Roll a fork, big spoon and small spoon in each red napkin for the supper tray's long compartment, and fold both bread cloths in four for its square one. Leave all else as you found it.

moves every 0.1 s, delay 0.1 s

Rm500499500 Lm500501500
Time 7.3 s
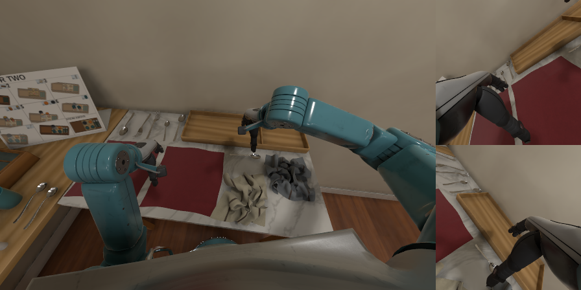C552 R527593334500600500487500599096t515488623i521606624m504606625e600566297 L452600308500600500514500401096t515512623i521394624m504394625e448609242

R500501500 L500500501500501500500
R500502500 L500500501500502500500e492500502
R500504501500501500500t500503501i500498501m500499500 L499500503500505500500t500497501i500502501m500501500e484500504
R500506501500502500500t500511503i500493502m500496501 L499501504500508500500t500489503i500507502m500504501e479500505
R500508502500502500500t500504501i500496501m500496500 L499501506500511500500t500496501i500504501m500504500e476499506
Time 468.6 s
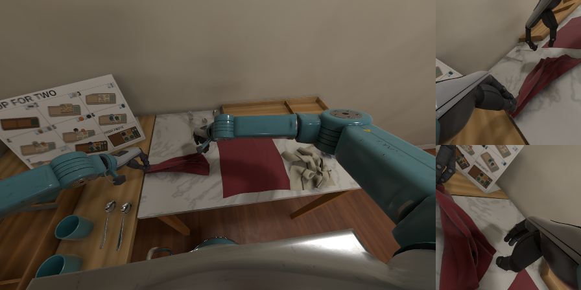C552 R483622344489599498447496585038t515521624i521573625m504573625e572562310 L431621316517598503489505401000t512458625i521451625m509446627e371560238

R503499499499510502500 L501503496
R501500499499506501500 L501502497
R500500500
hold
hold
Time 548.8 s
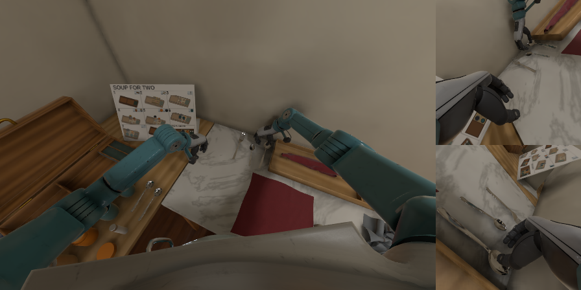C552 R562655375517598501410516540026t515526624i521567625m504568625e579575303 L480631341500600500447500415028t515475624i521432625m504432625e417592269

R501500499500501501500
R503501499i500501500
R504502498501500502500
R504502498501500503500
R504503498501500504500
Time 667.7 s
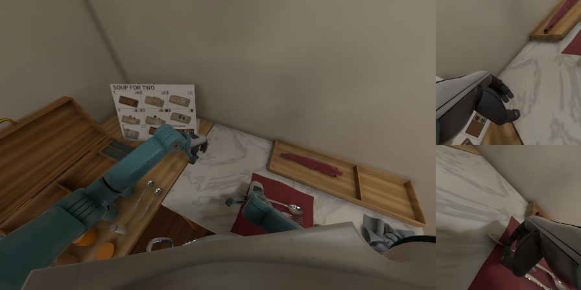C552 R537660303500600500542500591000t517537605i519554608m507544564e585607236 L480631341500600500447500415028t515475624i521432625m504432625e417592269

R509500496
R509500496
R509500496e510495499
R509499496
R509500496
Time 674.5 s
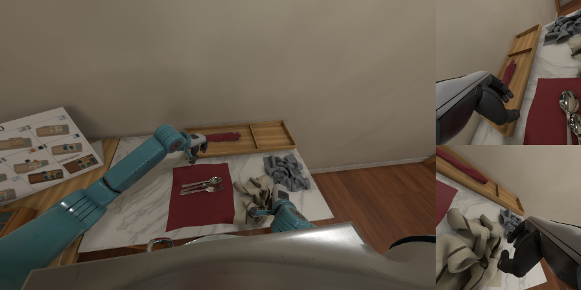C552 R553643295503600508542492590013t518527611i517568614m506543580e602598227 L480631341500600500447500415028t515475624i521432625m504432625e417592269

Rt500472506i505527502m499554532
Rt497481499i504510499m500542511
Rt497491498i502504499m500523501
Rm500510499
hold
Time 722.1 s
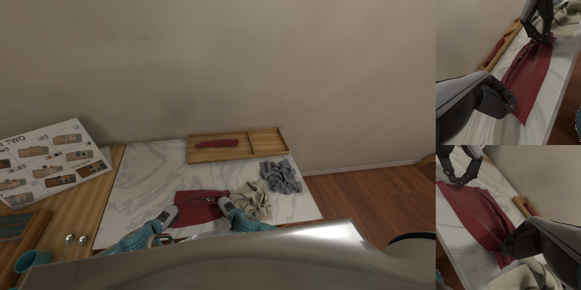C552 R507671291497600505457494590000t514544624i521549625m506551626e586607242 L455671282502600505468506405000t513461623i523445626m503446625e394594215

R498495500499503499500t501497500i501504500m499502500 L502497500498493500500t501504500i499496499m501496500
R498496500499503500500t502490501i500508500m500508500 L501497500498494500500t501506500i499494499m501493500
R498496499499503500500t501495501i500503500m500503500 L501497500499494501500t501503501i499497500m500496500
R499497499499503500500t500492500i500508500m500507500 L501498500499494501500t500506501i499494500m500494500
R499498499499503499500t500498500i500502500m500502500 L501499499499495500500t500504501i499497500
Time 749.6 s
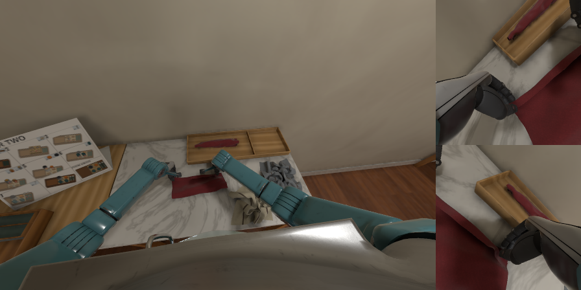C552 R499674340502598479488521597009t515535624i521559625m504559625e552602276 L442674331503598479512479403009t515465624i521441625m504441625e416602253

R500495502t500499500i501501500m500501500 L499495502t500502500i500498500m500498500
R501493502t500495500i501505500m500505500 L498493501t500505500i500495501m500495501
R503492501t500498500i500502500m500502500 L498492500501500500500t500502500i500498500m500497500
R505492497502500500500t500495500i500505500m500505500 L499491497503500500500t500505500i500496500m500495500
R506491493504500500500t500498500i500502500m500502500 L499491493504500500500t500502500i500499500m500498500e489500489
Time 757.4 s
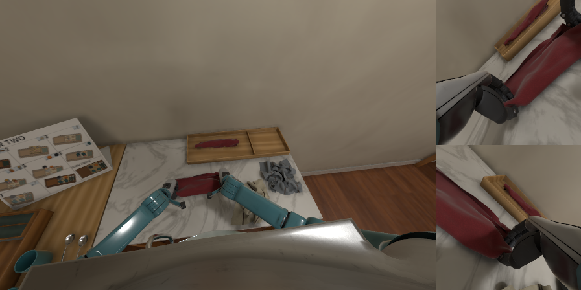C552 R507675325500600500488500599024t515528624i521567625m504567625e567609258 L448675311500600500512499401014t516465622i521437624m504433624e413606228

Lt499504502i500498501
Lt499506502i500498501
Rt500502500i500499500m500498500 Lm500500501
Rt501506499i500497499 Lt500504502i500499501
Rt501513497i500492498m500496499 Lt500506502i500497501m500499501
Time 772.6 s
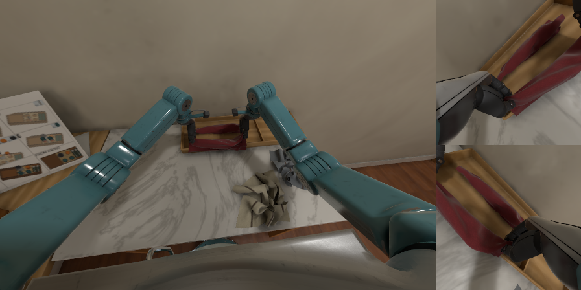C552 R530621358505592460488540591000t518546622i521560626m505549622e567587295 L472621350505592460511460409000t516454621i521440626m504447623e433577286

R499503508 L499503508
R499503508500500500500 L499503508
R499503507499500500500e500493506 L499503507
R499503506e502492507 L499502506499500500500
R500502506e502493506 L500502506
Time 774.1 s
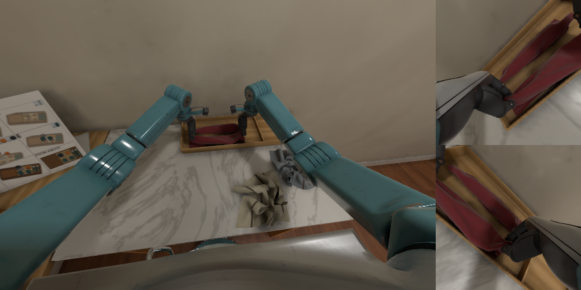C552 R529623363505591458488542590000t518546622i521560626m505549622e566582300 L471623356505591458511458410000t516454621i521440626m504447623e437573289

hold
hold
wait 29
R500501500 L500501500
R500502501
R500503502 L500503501
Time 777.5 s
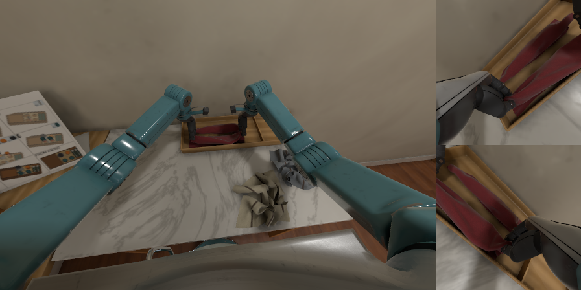C552 R529623363505591458489542590000t518546622i521560626m505549622e566582300 L472623356505591459511458410000t516454621i521440626m504447623e437573289

R500504502 L499504502
R500505502501500500500 L499505503501500501500
R500506503502500500500 L500506503502500501500
R499507503502500500500 L500507503503500500500
R499507502503500500500 L500507502503500500500
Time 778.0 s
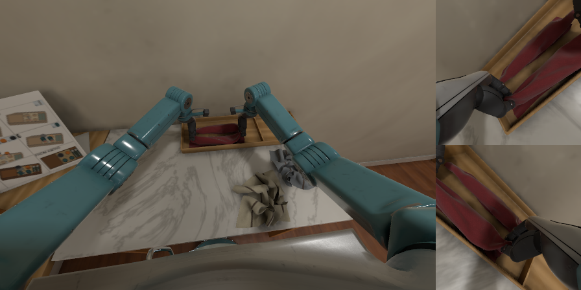C552 R529626364505591460489541591000t518546622i521560626m505549622e565582300 L471626357505591460511459409000t516454621i521440626m504447623e438573289

R499506502504500500500 L500506501503500500500
R500505501504500501500 L500506500503500500500
R500506501504500501500 L500506500504500501500
R500506501504500501500 L500506500505500501500
R500505501505500500500 L500506499505500500500
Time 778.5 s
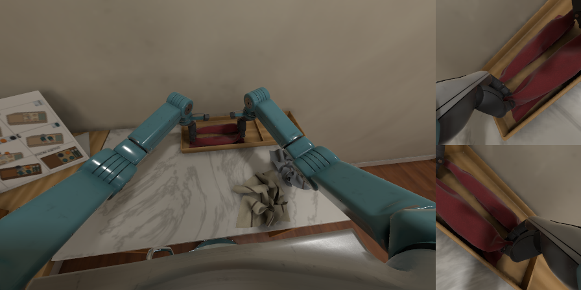C552 R529629365504594465488535593000t518546622i521560626m505549622e566585297 L471629358504594465511465407000t516454621i521440626m504447623e437576288

R501505500505500500500 L499505499504500500500
R500505499504500501500 L500505499504500500500
R500505500503500501500 L500504499504500501500
R500503500503500500500 L500503499503500501500
R500502500
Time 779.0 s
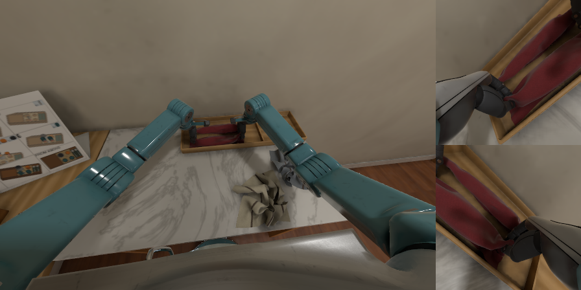C552 R529632366503596473488527595000t518546622i521560626m505549622e568588294 L471632358503596473512473404000t516454621i521440626m504447623e434580285

L500501500
L500501500
hold
hold
hold
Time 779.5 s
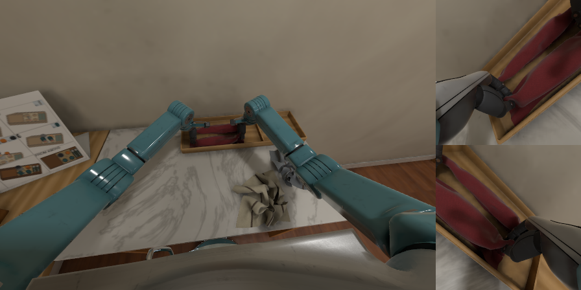C552 R529633366503597474488526596000t518546622i521560626m505549622e569588294 L471632358503597474512474404000t516454621i521440626m504447623e434580284

hold
hold
hold
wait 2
Rt502524487 Lt503476488i498524490
Rt500516492i499480492m500499500 Lt502485493i499518493m500503499
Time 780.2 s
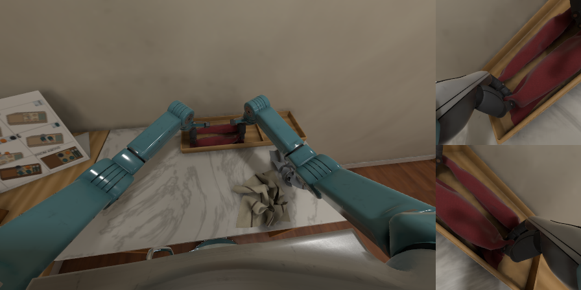C552 R529633366503597474488526596000t518546622i521560626m505549622e569588294 L471632358503597474512474404000t516454621i521440626m504447623e434580284

R501500500t499500500i500492497m499506502 Lt499501500i498507497m500497501
R501499500t498489502i499500499m499510503 L500499500t498512503i497500500m500494503
Rt497487503m499511504 Lt499513503m500493502
Rt497488503m500509503 Lt500512503i499499500m500494502
Rt499493501i500503500m500505501 L499500500t500507501i499498500m500496501
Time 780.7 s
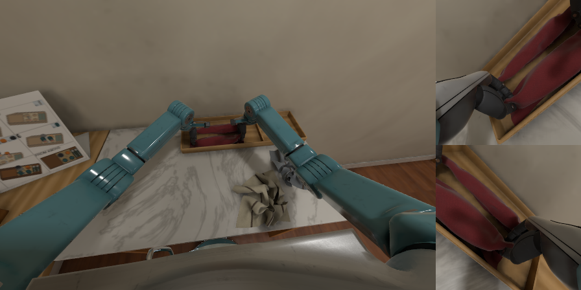C552 R529632366503597474488526596008t516536624i521559625m504559625e569588294 L471632358503597474512474404008t515464624i521441626m504441625e434580284

Ri500503500 Li500497500m500497500
R500499500
L500499500
Rt500498500i500503500m500502500 Lt500502500i500497500m500498500
R501498500 L499497500m500498500
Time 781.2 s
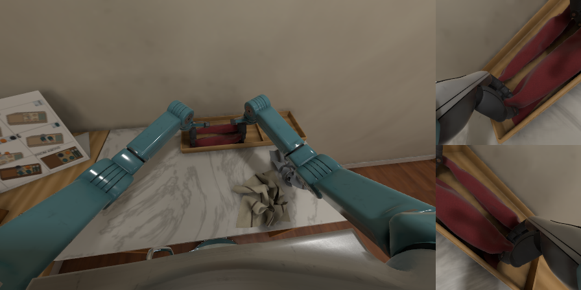C552 R529632366503597474488526596017t515531624i521562625m504563626e569588294 L471632358503597474512474404017t515469625i521438626m504438625e434580284

R502495500t500497500i500503500m500503500 L498495500t500502500m500498500
R503493501i500502500m500503500 L498493500t500503500i500498500m500497500
R504491501t500497500i500503500m500503500 L498491500i500498500
R505489500501500500500 L497490499501500500500t500503500i500497500m500497500
R505488498t500497500i500502500m500502500 L497488498
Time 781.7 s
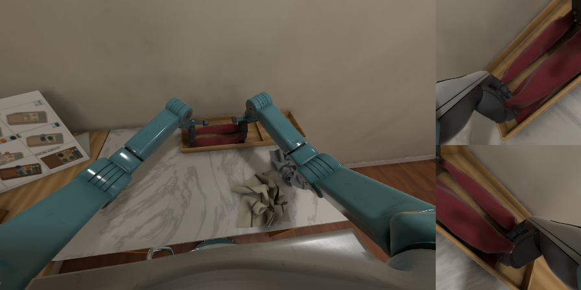C552 R530629366503597474488526596024t515528624i521566625m504567626e570588294 L470629358503597474512474404023t515472625i521434626m504434625e433580284

R506487495502500500500 L498486495502500500500t500502500i500498500m500498500
R508484493503500501500i500501500 L499484492504500500500
R511483490505500501500 L498484489505500501500
R511482488506500501500 L499482488505500501500
R512481487506500500500 L500481487505500501500
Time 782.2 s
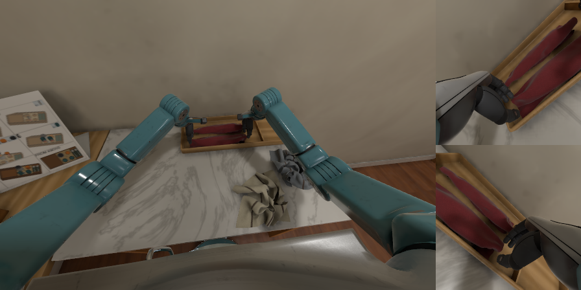C552 R534621363502598480488520597028t515525624i521568625m504568626e576589292 L469621355502598480512480403028t515475625i521432626m504431625e428581282

R512481487505500500500i500501500m500501500 L500481487506500500500t500501500i500499500m500499500
R510484488505500501500 L499483488505500500500
R508487490504500501500 L499486490504500501500e490500497
R506490494503500500500 L499490494503500501500
R503494496501500500500 L500494496
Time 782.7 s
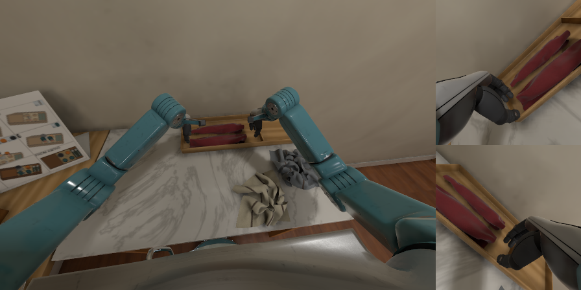C552 R540612358501600490487510599029t515525624i521569625m504569626e584591286 L469612349501600490512490401030t515475624i521431626m504431625e422583279

R502497498 L500498498500500500500
R501499500500500500500
hold
hold
B500499500
B500490500
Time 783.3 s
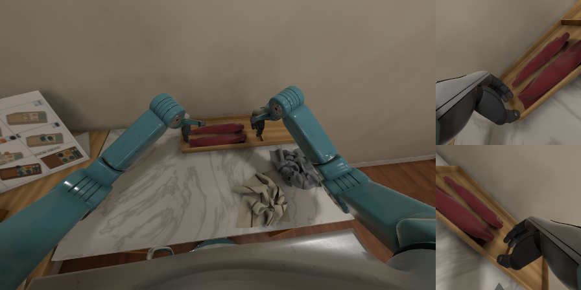C552 R541611357501600491487509599030t515525624i521569625m504569626e585591286 L469611348501600491512491401030t515476624i521431626m504431625e421583279

B499476499
B498461498
B497451497
B497446497
B498448497
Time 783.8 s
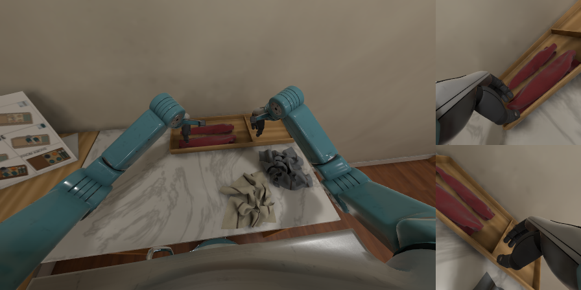C552 R541611357501600491487509599030t515525624i521569625m504569626e588591286 L469611348501600491512491401030t515476624i521431626m504431625e424583279

B498455497
B498467498
B499482499
hold
hold
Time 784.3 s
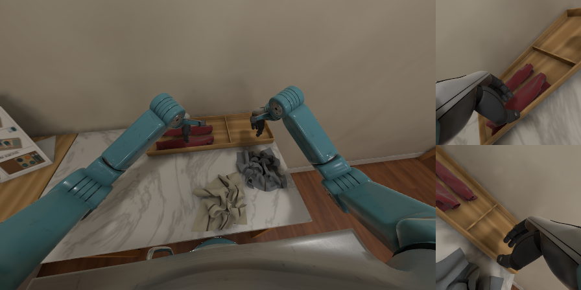C552 R540611357501600491487509599030t515525624i521569625m504569626e584591286 L468610348501600491512491401030t515476624i521431626m504431625e420583279

hold
hold
hold
hold
hold
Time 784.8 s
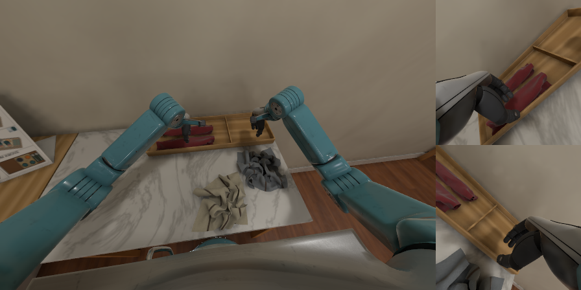C552 R540611357501600491487509599030t515525624i521569625m504569626e585591286 L469611348501600491512491401030t515476624i521431626m504431625e421583279

R500498500 L500498500
R500493500e498494499 L500493500e505497497
R500486500e497487497 L500485500e509492494
R500479499e496481497 L500479499e510486493
R500475499e496478498 L500475499e509482495
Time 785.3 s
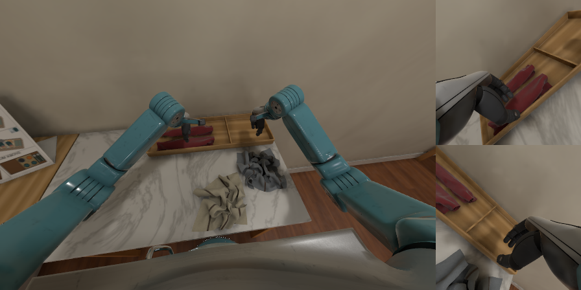C552 R540610357501600491487509599030t515525624i521569625m504569626e584591286 L468610348501600491512491401030t515476624i521431626m504431625e423584278

R500473500e496477499 L500473500e508480496
R500475501e497477499 L500476501e507480496
R500478500e498478498 L500479500e506481496
R500480500e498479497 L500480500e505481496
R500480500e498479497 L501480500e505481496
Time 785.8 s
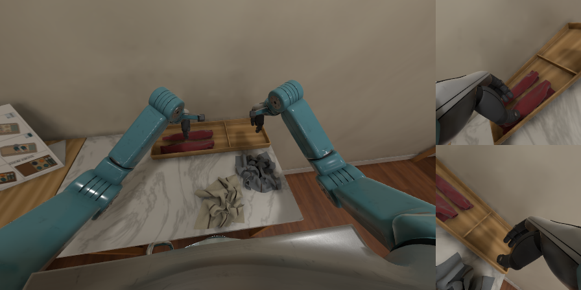C552 R540608360501600491487509599030t515525624i521569625m504569626e582590289 L468608351501600491512491401030t515476624i521431626m504431625e427585279

R500480500e498479497 L500480500e505481496
R500480500e498479498 L500479500e505481496
R500481500e498480498 L500481500e505481496
R500480500e498480498 L500481500e506482496
R500480500e497480498 L500480500e506482496
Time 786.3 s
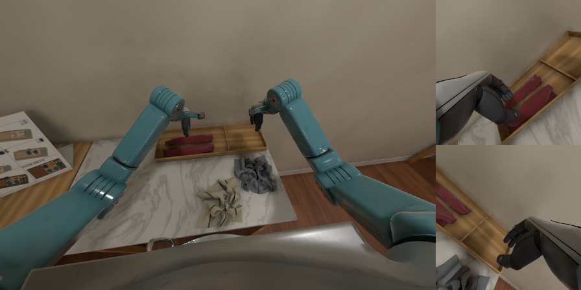C552 R540609363501600491487509599030t515525624i521569625m504569626e580589290 L468609354501600491512491401030t515476624i521431626m504431625e430585280

R500482500e497480497 L500482500e507482496
R500488500e498482495 L500487500e507484494
R500494500e498490496 L500493500e507492495
L500499500
hold
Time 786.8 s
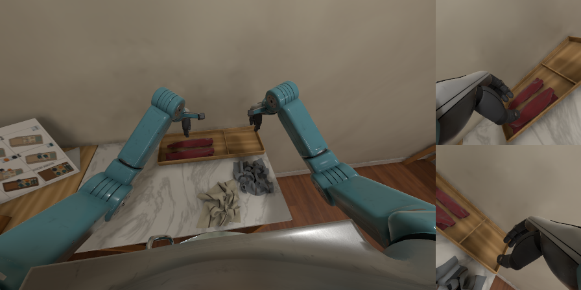C552 R540611364501600491488509599030t515525624i521569625m504569626e579591290 L468611355501600491512491401030t515476624i521431626m504431625e432588279

hold
hold
R499501497 L500500497
R499504494500499500500t501499500 L499503493e492502496
R498507489501499500500 L498507486501501500500e483504492
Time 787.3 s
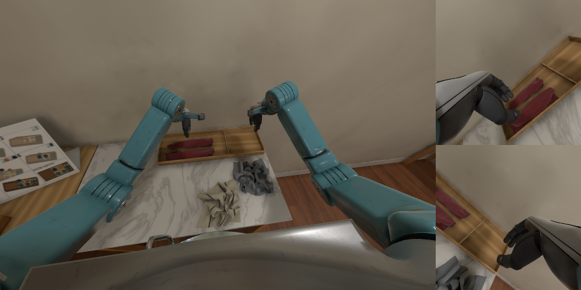C552 R539611364501600491487509599030t515525624i521569625m504569626e579591289 L468611355501600491512491401030t515476624i521431626m504431625e433589279

R497510484501498500500t500498500i500501500m500501500 L497510480501502500500t500501500i500499500m500499500e477506489
R496513479501498500500t500499500 L497514474501502500500e476508485
R497515476501497500500t500499500i500501500m500502500 L497516471501502500500t500502500i500498500m500499500
R497516475501497501500t500499500 L497516469501503500500i500499500m500499500
R497516475501497501500i500501500 L496516469501503500500i500499500m500499500
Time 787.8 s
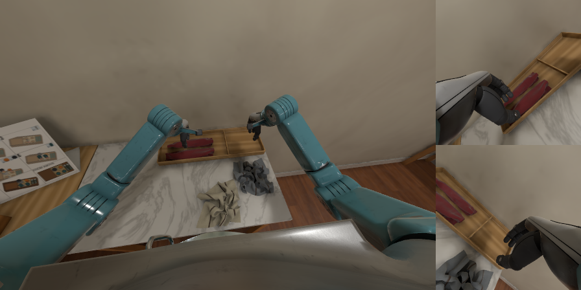C552 R538617355501600493484507598032t515523624i521570625m504570626e582596281 L466617344501600494509494401032t515476624i521430626m504430625e422593271

R496516476501497500500t500499500 L496516470501503500500
R496516476501498500500t500499500i500501500m500501500 L496516470t501501500i500499500m500499500
R496516476501498500500t500499500i500501500 L496516470500502500500
R496516475501497500500t500498500i500501500 L496516470501502500500t500502500i500499500m500499500
R496517475501497500500i500501500 L496517470501503500500m500499500
